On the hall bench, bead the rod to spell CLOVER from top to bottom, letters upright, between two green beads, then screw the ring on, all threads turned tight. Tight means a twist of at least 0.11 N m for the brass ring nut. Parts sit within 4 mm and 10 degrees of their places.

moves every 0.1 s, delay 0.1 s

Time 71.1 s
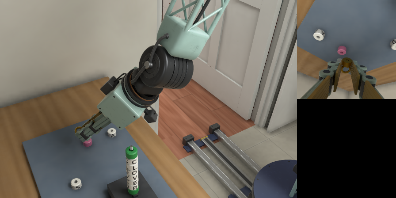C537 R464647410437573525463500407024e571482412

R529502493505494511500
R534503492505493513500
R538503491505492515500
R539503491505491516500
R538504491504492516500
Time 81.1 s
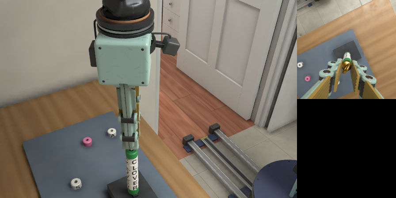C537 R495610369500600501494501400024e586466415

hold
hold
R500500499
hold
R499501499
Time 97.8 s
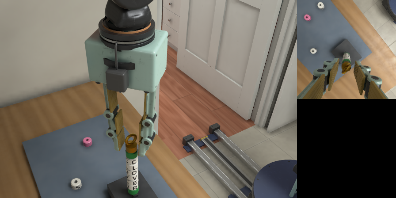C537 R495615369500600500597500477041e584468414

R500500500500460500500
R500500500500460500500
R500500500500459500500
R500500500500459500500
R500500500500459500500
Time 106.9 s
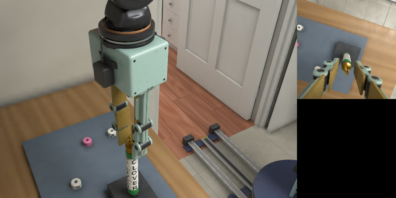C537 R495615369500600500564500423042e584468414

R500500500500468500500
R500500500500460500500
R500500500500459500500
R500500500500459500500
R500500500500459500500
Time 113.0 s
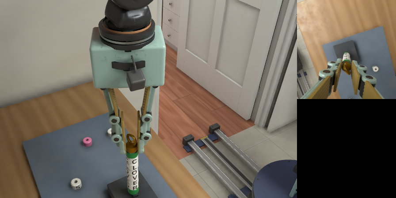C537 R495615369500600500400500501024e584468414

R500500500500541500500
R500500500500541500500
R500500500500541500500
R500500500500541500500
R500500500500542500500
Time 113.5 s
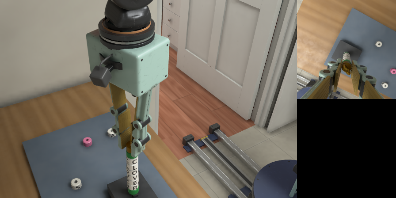C537 R495615369500600500435500576024e584468414

R500500500500542500500
R500500500500541500500
R500500500500541500500
R500500500500541500500
R500500500500541500500
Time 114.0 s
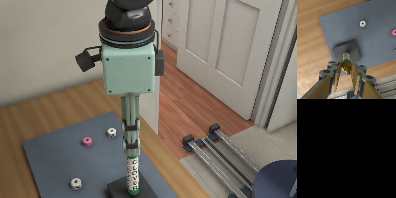C537 R495615368500600500501500600024e584468414

R500500500500541500500
R500500500500541500500
R500500500500541500500
R500500500500541500500
R500500500500541500500
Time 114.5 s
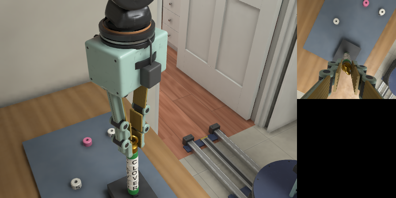C537 R495615368500600500576500565024e584468414

R500500500500541500500
R500500500500541500500
R500500500500541500500
R500500500500541500500
R500500500500541500500
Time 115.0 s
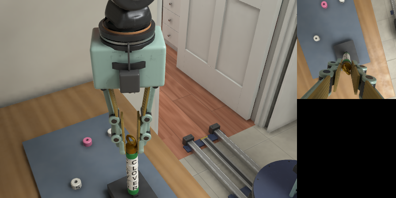C537 R495615368500600500600501493024e584468414

R500500500500541500500
R500500500500541500500
R500500500500541500500
R500500501500529500500
R500500501500512500500
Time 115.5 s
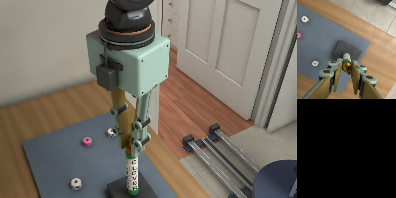C537 R495615368500600500567501426024e584468414

R500500500
hold
R500500500500500500517
R500500500
hold
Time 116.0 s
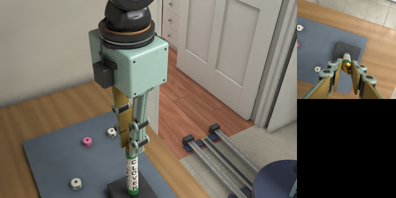C537 R495615369500600500563500423024e584468414

hold
hold
hold
hold
hold
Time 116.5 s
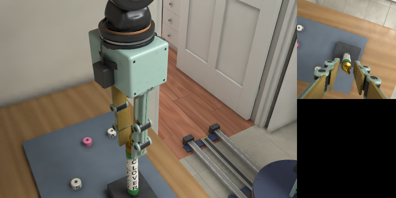C537 R495615369500600500563500423041e584468414

R500500500500499500500
R500500500500487500500
R500500500500471500500
R500500500500462500500
R500500500500460500500
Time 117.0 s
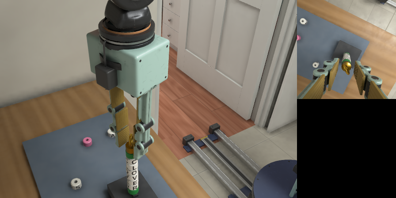C537 R495615369500600500583500444041e584468414

R500500500500460500500
R500500500500460500500
R500500500500460500500
R500500500500459500500
R500500500500459500500
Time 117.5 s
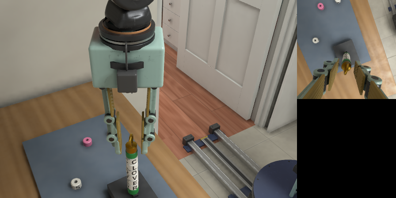C537 R495615369500600500600500509041e584468414

R500500500500460500500
R500500500500460500500
R500500500500460500500
R500500500501460500500
R500500500501460500500
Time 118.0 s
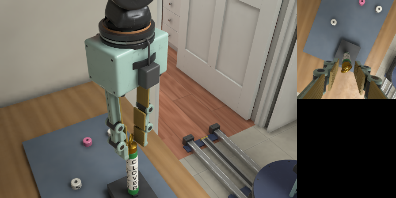C537 R495615369500600500565501576041e584468414

R500500500500459500500
R500500501500459500500
R500500500500460500500
R500500499500460500500
R500500500500460500500
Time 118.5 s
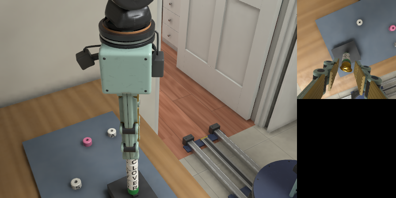C537 R495615368500600500486500599041e584468414

R500500500500460500500
R500500500500460500500
R500500500500460500500
R500500500500460500500
R500500500500460500500
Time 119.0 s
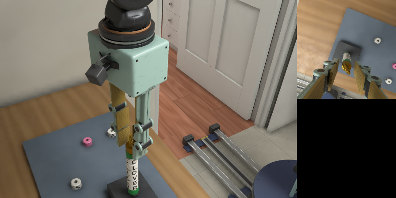C537 R495615369500600500422500562041e584468414

R500500500501467500500
R500499500501483500500
R500500500500496500500
hold
R500500500500501500460
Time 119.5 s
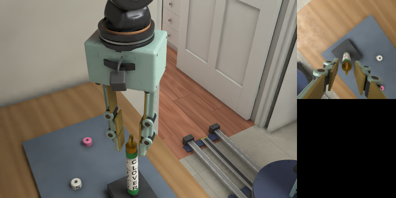C537 R495615369500600500404500528041e584468414

R500500500500500500500
R500500500
hold
hold
hold
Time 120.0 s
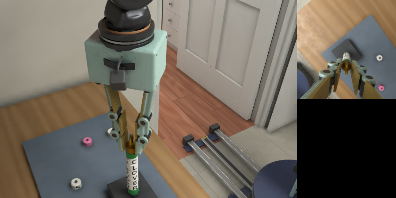C537 R495615369500600500404500528024e584468414

R500500500500508500500
R500500500500524500500
R500500500500536500500
R500500500500540500500
R500500500500540500500
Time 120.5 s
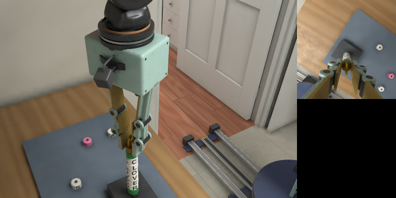C537 R495615369500600500427500569024e584468414

R500500500500540500500
R500500500500541500500
R500500500500541500500
R500500500500540500500
R500500500500540500500
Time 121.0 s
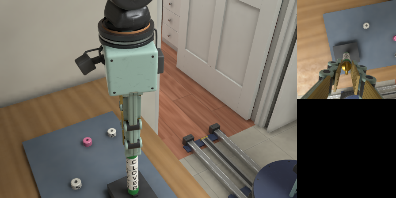C537 R495615369500600500488500599024e584468414

R500500500500540500500
R500500500500540500500
R500500500500541500500
R500500500500541500500
R500500500500536500500
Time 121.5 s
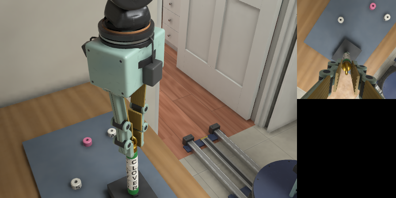C537 R495615369500600500560500580024e584468414

R500500500500528500500
R500500500500524500500
R500500500500523500500
R500500500500523500500
R500500500500523500500
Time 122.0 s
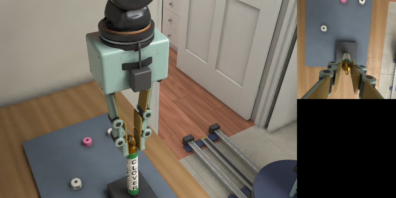C537 R495615369500600500593500536024e584468414

R500500500500523500500
R500500500500523500500
R501500500500523500500
R501500500500523500500
R500500500500518500500
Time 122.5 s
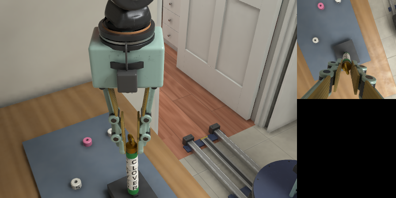C537 R495615369500600500600500493024e584468414

hold
hold
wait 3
R500500501
hold
hold
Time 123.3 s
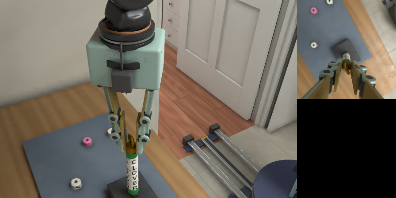C537 R495615369500600500599500487024e584468414

R501500501
hold
R500500501501501500518
hold
R500500500
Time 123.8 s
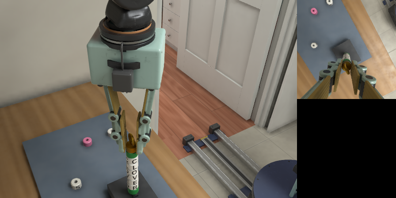C537 R495615369500600500599500486025e584468414

hold
hold
hold
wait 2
R502498512
R504496525
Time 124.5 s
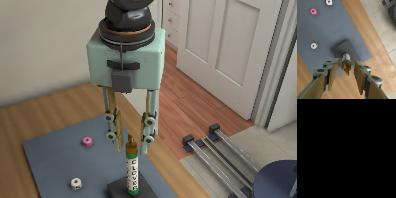C537 R495615369500600501599500486042e585467415

R507493536499500500500
R512493541499500500540
R521493541500500499540
R529492537501500499540
R532493532501500499540
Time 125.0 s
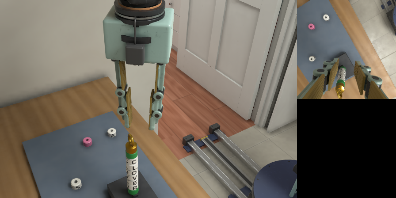C537 R502612389499600499599500486052e592456428

R532493529501500499538
R526496523
R519497516
R510498508
hold
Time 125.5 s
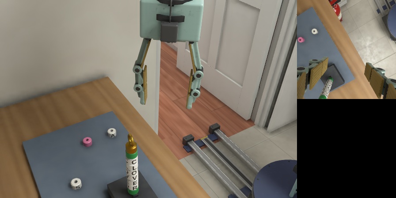C537 R515609401499600499599501486097e601449434

R500501500
hold
hold
hold
hold
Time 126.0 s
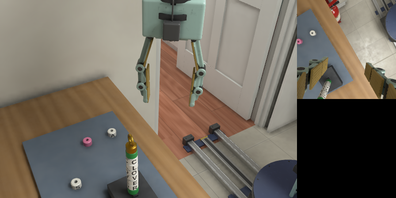C537 R516609402500600500599500486097e601449434

hold
hold
hold
hold
hold
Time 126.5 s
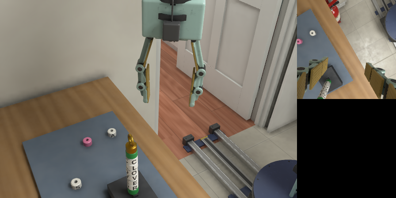C537 R516609402500600500599500486097e601449434

hold
hold
hold
hold
hold
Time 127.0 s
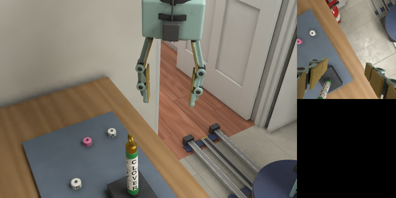C537 R516609402500600500599500486097e601449434

done
